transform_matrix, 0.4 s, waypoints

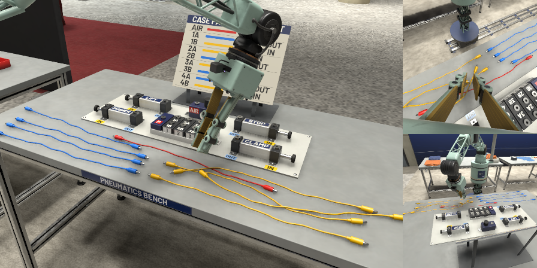R 840 -423 101, -38 26 -89, 61 79 -2, 21. Camera 128 -725 567, 80 34 -49, 41 -91 3
matrix: -0.698 0.609 -0.378 0.840 0.549 0.793 0.264 -0.423 0.460 -0.023 -0.888 0.101; gripper: 0.021

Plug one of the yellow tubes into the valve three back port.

matrix: -0.542 0.764 -0.350 0.838 0.642 0.645 0.414 -0.408 0.542 0.000 -0.840 0.071
